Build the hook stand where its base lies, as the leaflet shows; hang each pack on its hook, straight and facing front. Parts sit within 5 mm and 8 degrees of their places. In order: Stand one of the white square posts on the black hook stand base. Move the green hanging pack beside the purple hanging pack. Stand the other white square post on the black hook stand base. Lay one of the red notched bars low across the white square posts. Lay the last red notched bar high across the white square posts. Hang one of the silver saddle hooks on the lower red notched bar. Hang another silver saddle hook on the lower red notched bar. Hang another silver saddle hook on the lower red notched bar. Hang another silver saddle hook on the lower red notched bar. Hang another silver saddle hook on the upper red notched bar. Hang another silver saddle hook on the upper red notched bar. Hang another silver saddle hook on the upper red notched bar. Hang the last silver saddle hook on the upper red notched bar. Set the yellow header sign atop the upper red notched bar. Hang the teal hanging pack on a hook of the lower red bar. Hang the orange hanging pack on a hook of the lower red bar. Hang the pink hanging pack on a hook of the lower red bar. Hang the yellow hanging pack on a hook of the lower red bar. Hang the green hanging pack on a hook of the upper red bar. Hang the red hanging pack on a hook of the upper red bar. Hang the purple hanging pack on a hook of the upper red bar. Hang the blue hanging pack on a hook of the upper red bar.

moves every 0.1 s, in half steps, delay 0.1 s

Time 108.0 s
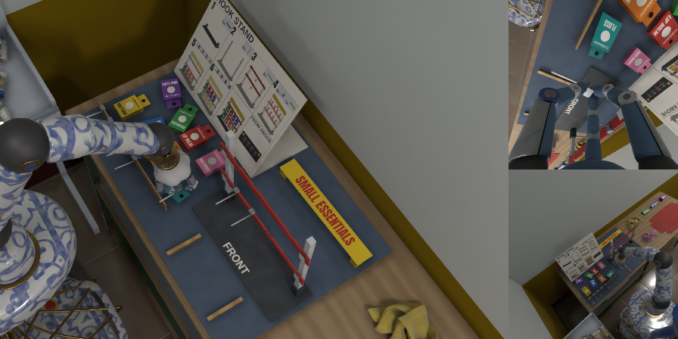C561 R476877443517598510579480558009t500481647i507505646m492505645e410766405

R599470423507500487500
R599474425512502486500
R602476429512502483500m500497500
R600480433512502483500
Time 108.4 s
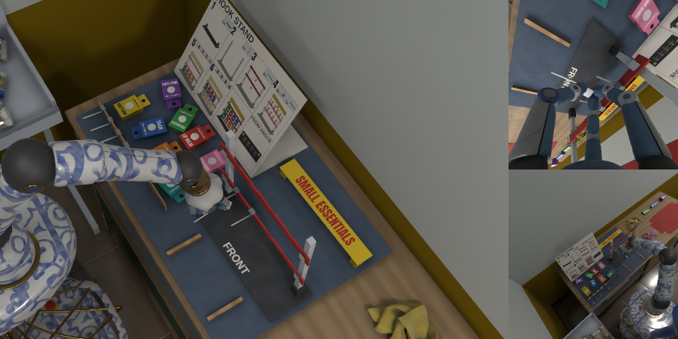C561 R498870427526595516577469556009t500481647i507505646m492505645e415768396

R597486439514504482500
R592492446515504483500
R576498458512504486500
R558502473509502488500
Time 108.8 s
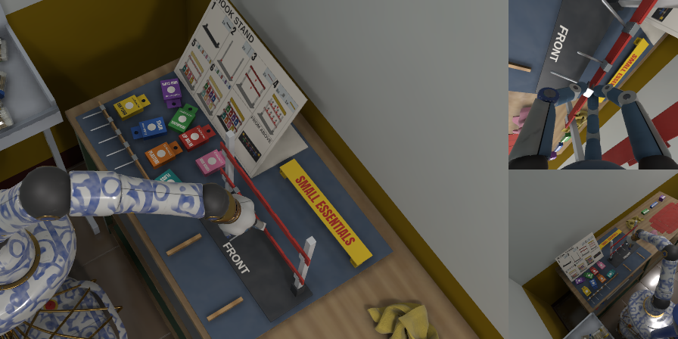C561 R518867414537590525574456551009t500481647i507505646m492505646e423775385

R535502486505502494500
R515500493
hold
hold
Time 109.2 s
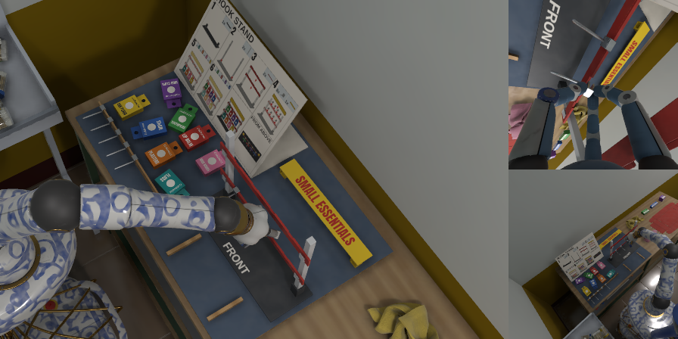C561 R525868411540587527573452549009t500481647i507505646m492505646e427779381

hold
hold
Rt500507497i499496499m501497499
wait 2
R502510503499498498500
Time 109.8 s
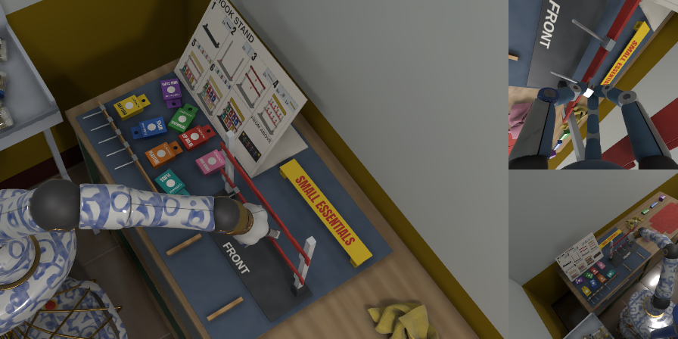C561 R525868412541587527573451549009t500481647i507505646m492505646e427779381

R503518508496494498500
R502522506496496498500
R502518503
R504510502
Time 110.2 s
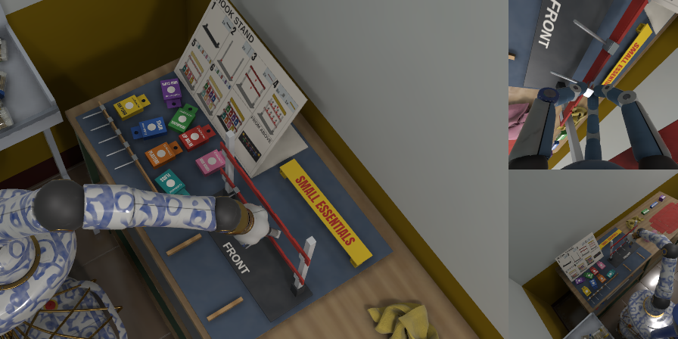C561 R525871413541587526571452551009t500481647i507505646m492505646e428780382

R504506502
R505504504502500499500
R505502504502500496500
hold
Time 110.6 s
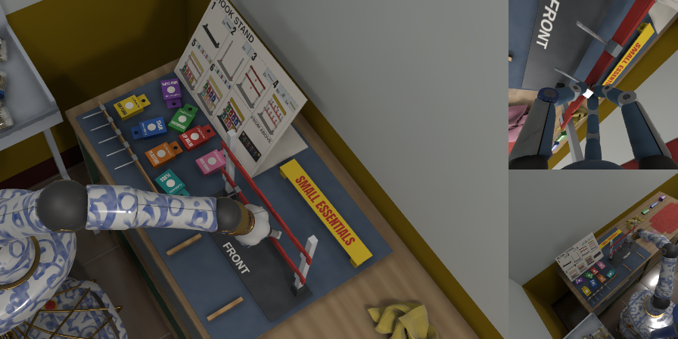C561 R526872413541587526571451551009t500481647i507505646m491504646e429781382

hold
hold
hold
hold
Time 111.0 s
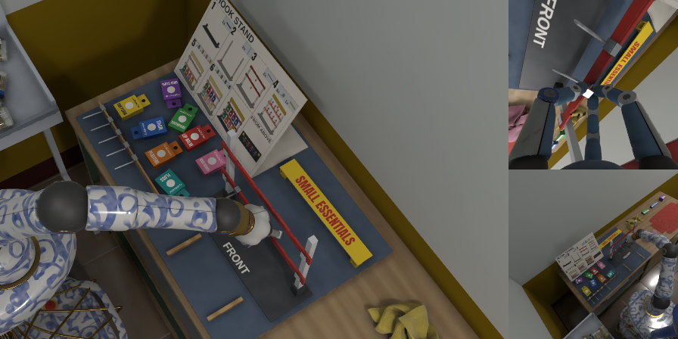C561 R526872413543586527570450551009t500481647i507505646m491504646e429781382

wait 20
R500498500502500499500t500505498m501498499
R502498499503500498500t500502499i500498499m500499499
R503498500504500495500t500499500i501500500m499500500
R501496502504500495500t500499500i501501500m499501500
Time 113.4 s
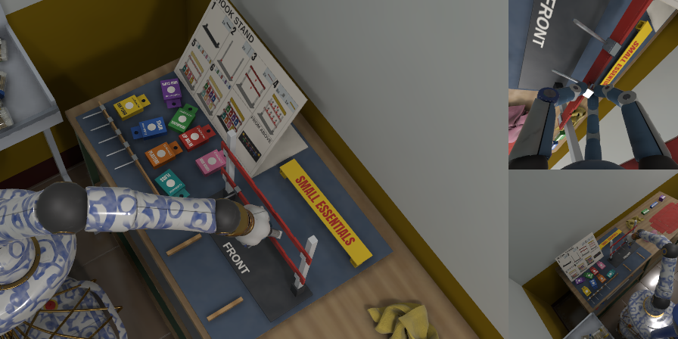C561 R527872413543586528570449550009t500481647i507505646m491505646e429781381

R501496502504500495500t500498500i502501500m498501500
R501496502505500494500t500498500i502501500m497501500
R502498503505500491500m498501500
R503498500509500488500i503502500m497502500
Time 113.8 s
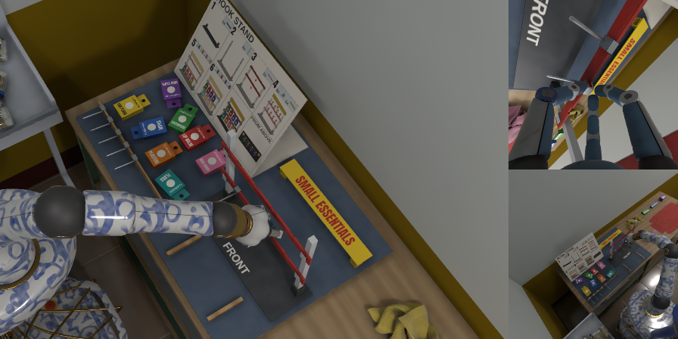C561 R527872414547583530567444549014t500478647i509506646m490506646e428781379

R504498502510500487500
R502496499510500487500t500501499i505502500m496502500
R493488498505500491500t500503500m497502501
R487482493t500504500
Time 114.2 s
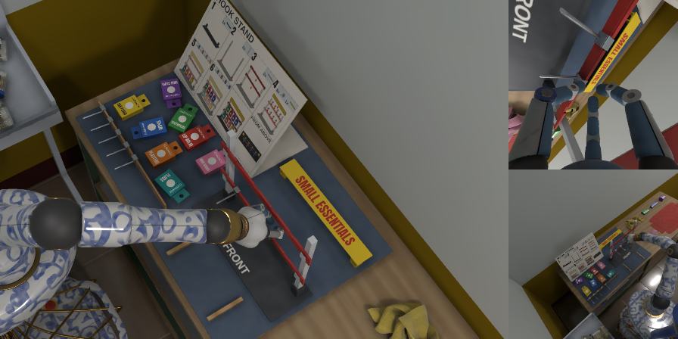C561 R528871414554576535562436545018t500478647i512508646m487507646e427782373

R489486496
R498494497
hold
Ri501500500
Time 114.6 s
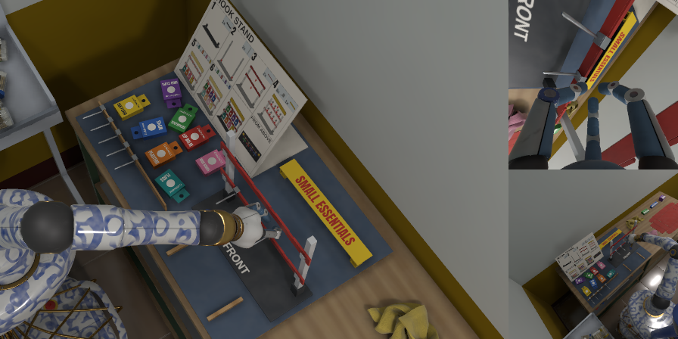C561 R526868413555575536561434545019t500482647i515509646m485509647e424780372

hold
hold
R476494506498498504500t500495500i505503500m495503500
R451490515496494508500t500494500
R429496533494492515500m495503500
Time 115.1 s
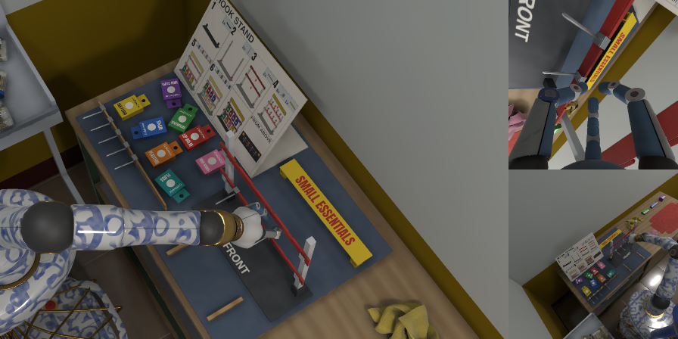C561 R525868413554576536561435545021t500481647i516509646m484509647e423779372

R420508547490492520500
R411516562487492523500
R403520568487492525500
R404522569487494525500i501501500
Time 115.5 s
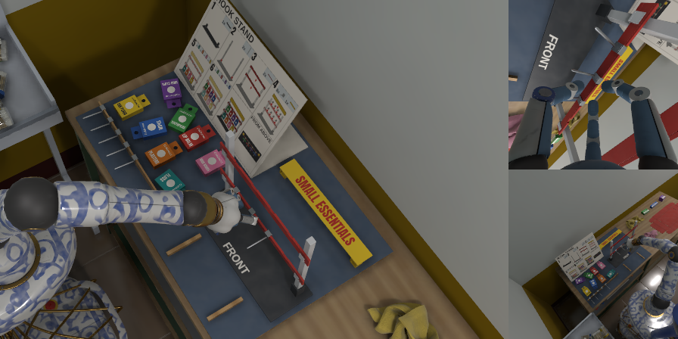C561 R508869423542584533566446552032t500476647i520511646m479512647e417772381

R408524571486494524500
R408524574486496521500
R407526575486498518500
R406530578488500517500
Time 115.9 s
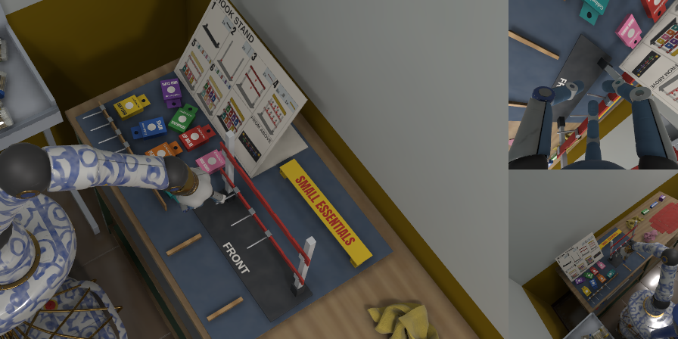C561 R487875438527593526571463559032t500476647i521512646m479512647e412767394

R407532580488502514500
R410532580488502514500
R412532579489504511500e501506553
R416536578490508510500e503510556
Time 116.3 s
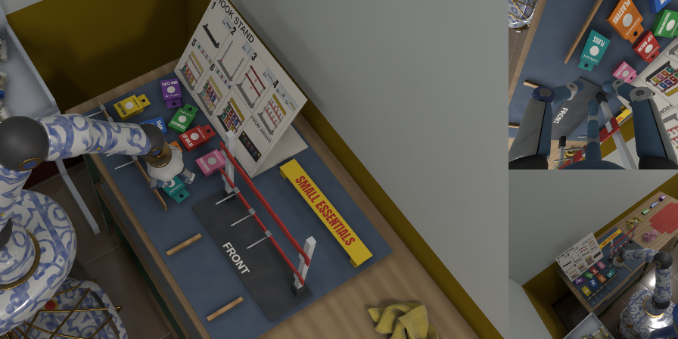C561 R467881455517597517575476561033t500476647i521512646m479512647e409766407

R419538578490508510500
R425536576492508509500
R433536567492510509500
R446536555492508509500
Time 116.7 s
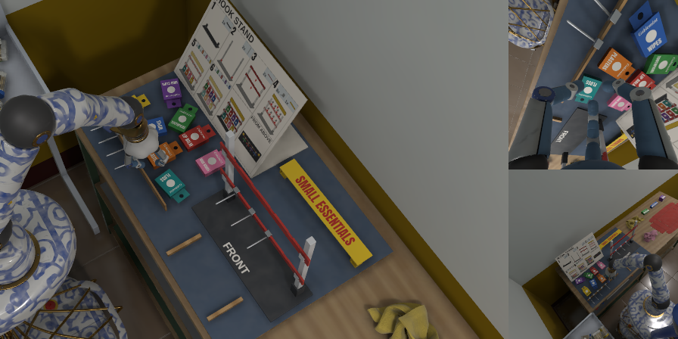C561 R450889471511599509580486558033t500476647i521512646m479512647e410769420

R459534545493506508500
R480520526496504505500
R493506508
hold
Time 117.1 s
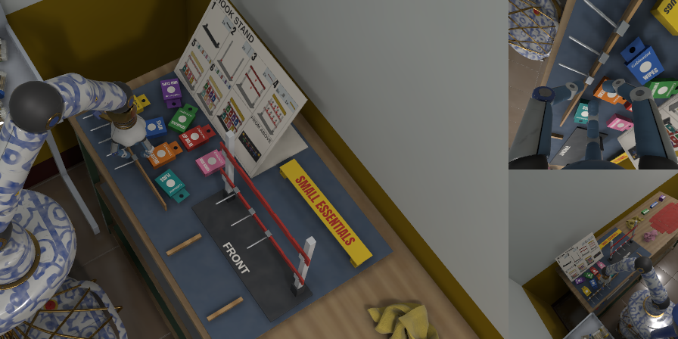C561 R441896480506600503583493555033t500476647i521512646m479512647e411773430

hold
hold
R501518502502500499500
R501536502
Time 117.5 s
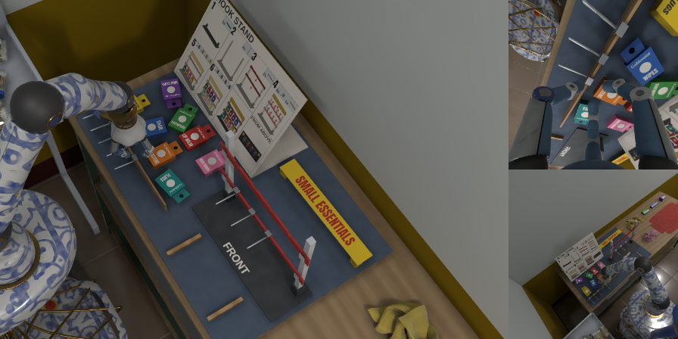C561 R441896480506600503583493555033t500476647i521512646m479512647e411774430

R501540502
R500534500
R500520500502502499500
hold
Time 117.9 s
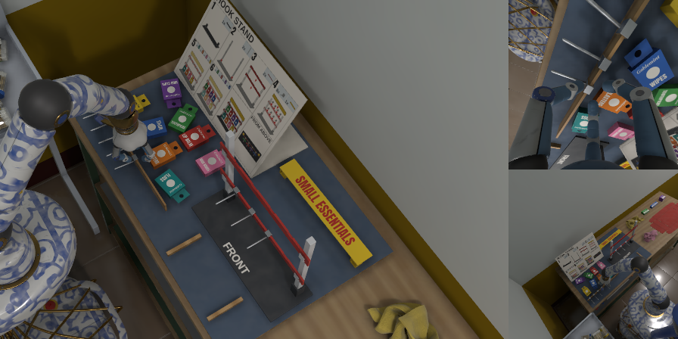C561 R442903481506600504583493555033t500476647i521512646m479512647e414777434

hold
Rt500503500i498499500m503499500
Rt500505500i496498500m505497500
Rt500505500
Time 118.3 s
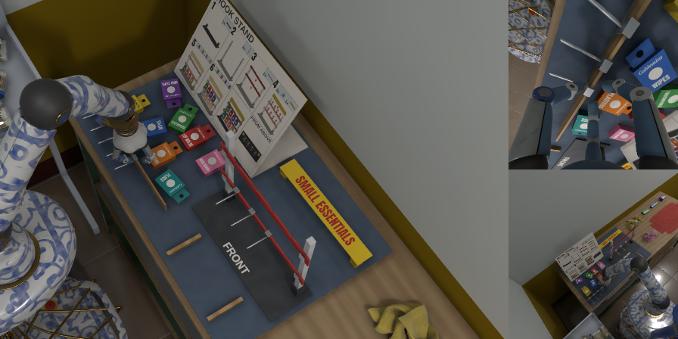C561 R442904481507600504584492554032t500476647i521512646m479512647e414777434

Rt500505500i496498500m505497500
Rt500505500i496498500m505497500
Rt500500499i496498501m505497500
Rt500499499i496498500m505497499
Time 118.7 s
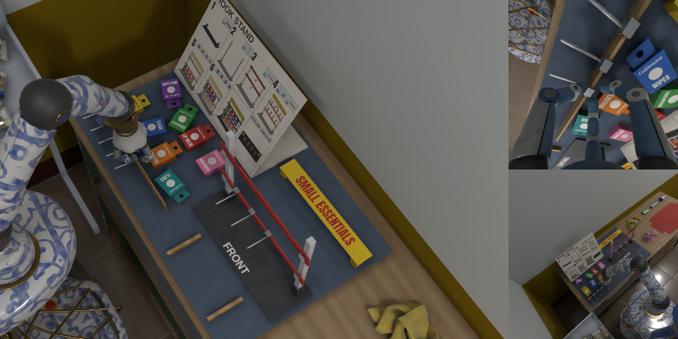C561 R442904481507600504584492554021t500481647i516510646m485508647e414777434

Rt500499499i496497500m505497500
Ri495497500m505497500
Ri496497500
Ri495497500m500500499
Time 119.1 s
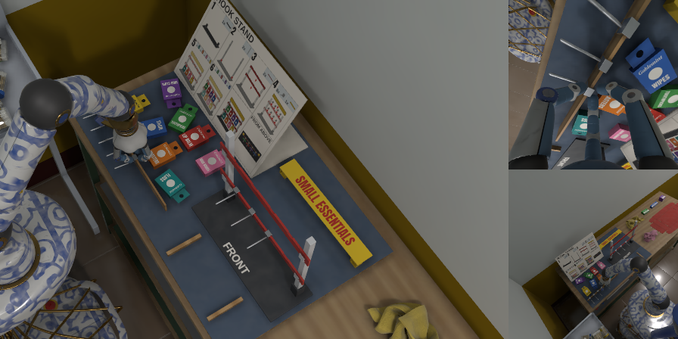C561 R442904481507600504584492554014t500480647i512507647m490506647e414777434

Ri495497500
Ri495497499
Rt500503499i497498498m505497498
Rt500505498i496497496m508495497
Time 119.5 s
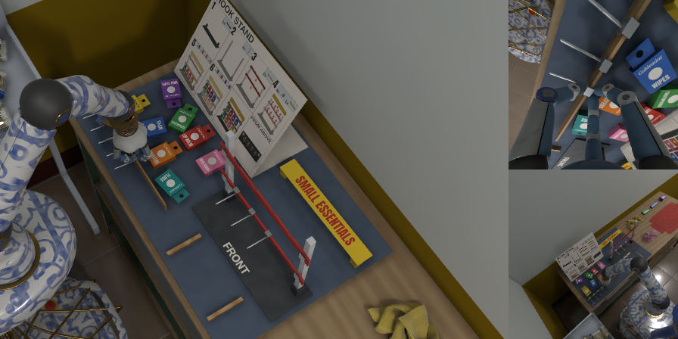C561 R442904481507600504584492554011t500480647i507505648m491506646e414777434

Ri497497497m507496497
Rt500505498i497496497m504496498
hold
hold
R502480499
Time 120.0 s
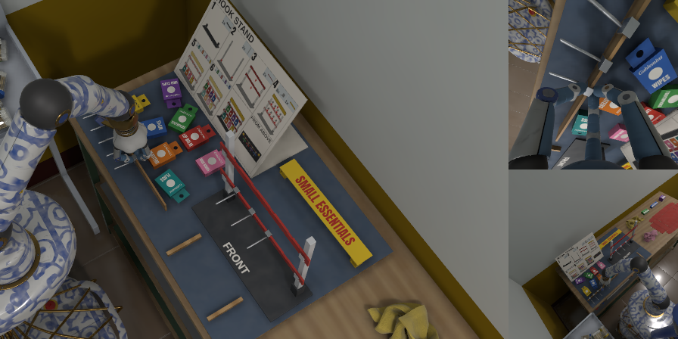C561 R442904481507600504584492554008t500480646i507504646m493505646e414777434

R502460496
R510450487500498497500
R522448476
R535446457502498496500i498496498m503496498
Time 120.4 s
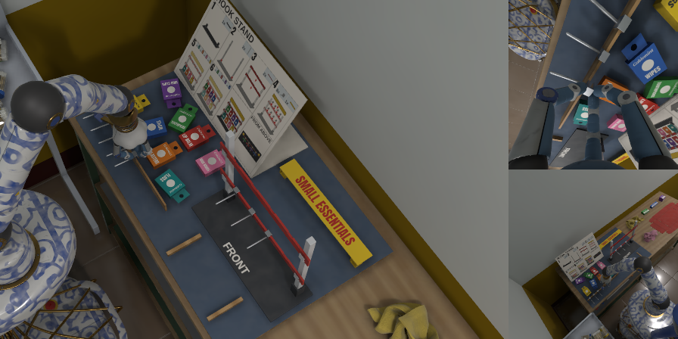C561 R443896479508600505583491554008t500480646i507504646m493504646e412774430

R550444438501496494500
R565446424499496496500
R576452418499496496500
R580458415499496496500
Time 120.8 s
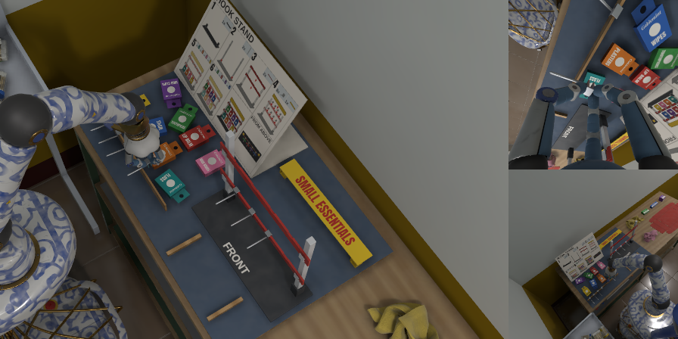C561 R455885465511599506582488556008t500480646i507504646m494504646e408768419

R584460412499496496500
R585464414501496494500
R589468416502498493500
R590472414504498492500
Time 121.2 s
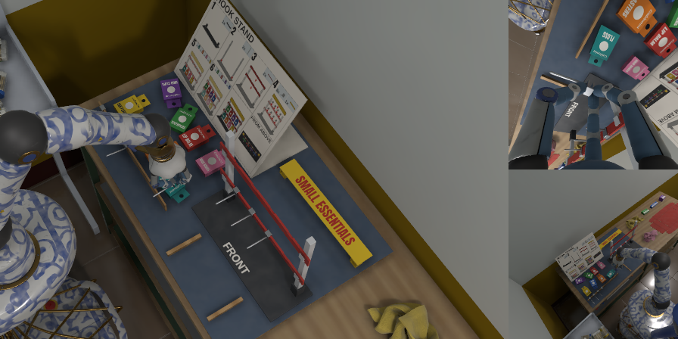C561 R473877447514599507579485559008t500480646i507504646m494504646e409766408

R592474416505498491500
R593476417507500489500i498497499m502495498e527512453
R594480416509502488500
R597482417510502487500
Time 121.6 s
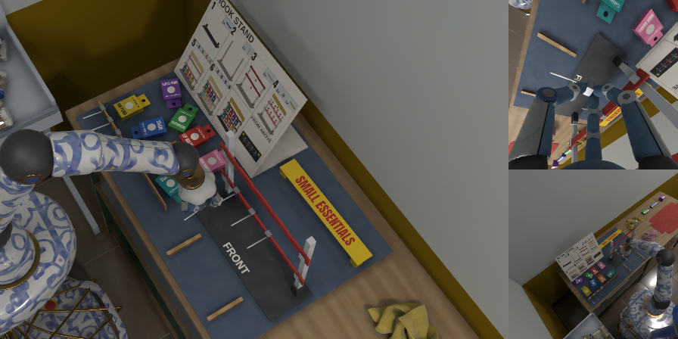C561 R492871429520597511578477558008t500480647i507504646m494504646e413768400

R597484419512502486500
R601486421513504485500
R599490423512504483500
R596494428512504483500
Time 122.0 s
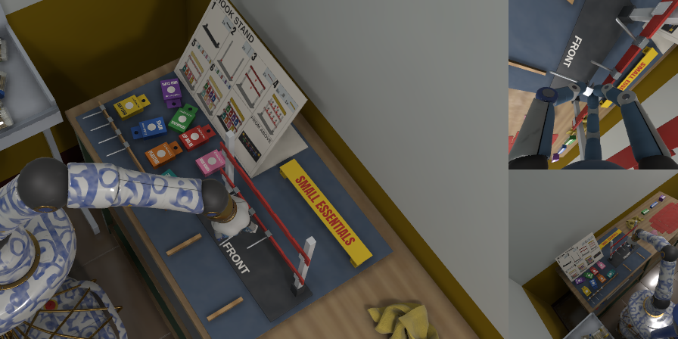C561 R513868411530594519576465554008t500480647i507504646m493504646e422773389

R589498436513504485500
R575502449511504489500
R559504465508504491500
R535502483
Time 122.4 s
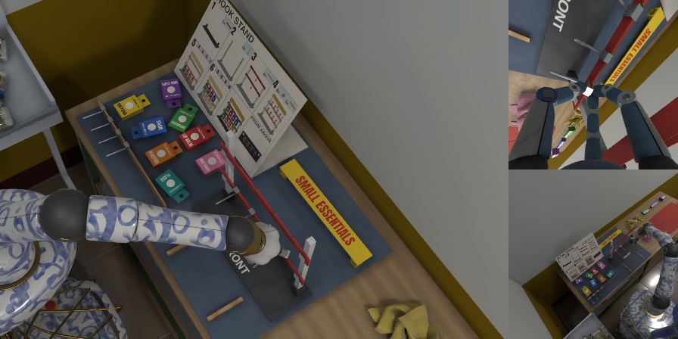C561 R531868399538589526574454549008t500480647i507504646m493504646e430783379

R515500493
R504500499500500497500
R500500500
hold
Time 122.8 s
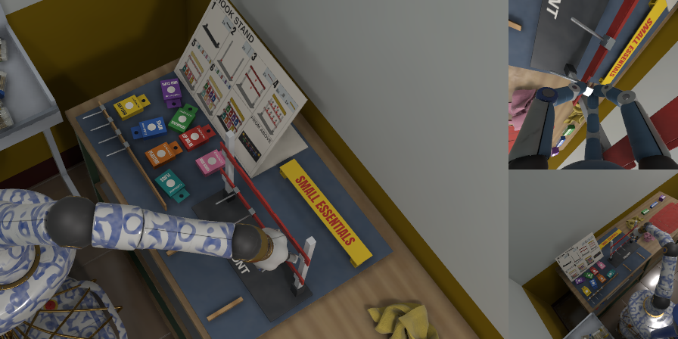C561 R535868397540587527573451548008t500480647i507504646m493504646e433786377

hold
hold
R502508503497500500500
R504516505496498498500
R502518506
